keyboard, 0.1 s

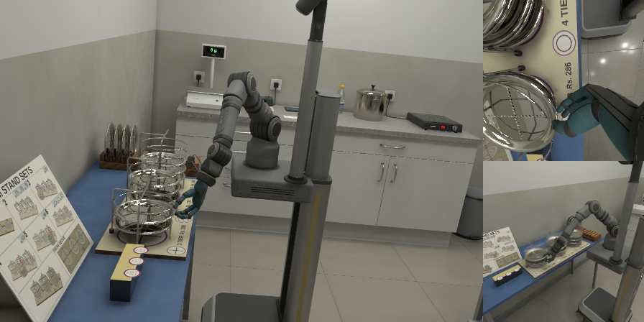R -138 589 1378, -72 35 -60, 30 93 19, 14, tips 12 25 104, 17 52 105, 3 53 105. Base. Camera 1511, 3 29 96, 99 -10 0

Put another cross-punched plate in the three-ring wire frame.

> index 0 0 1
